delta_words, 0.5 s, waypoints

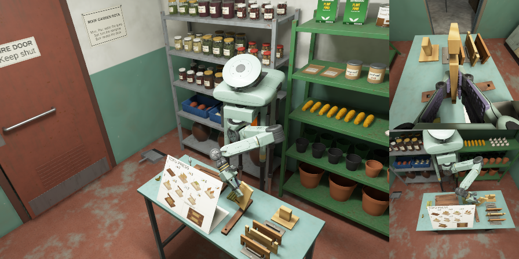R 140 1141 1147, 48 66 -58, -74 -4 -67, 11. Base. Camera 2105, -5 53 85, 100 10 0

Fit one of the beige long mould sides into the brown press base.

R left 100 down 2 away 111 tipaway 23 ccw 3 tipleft 25 close 11 B500500500
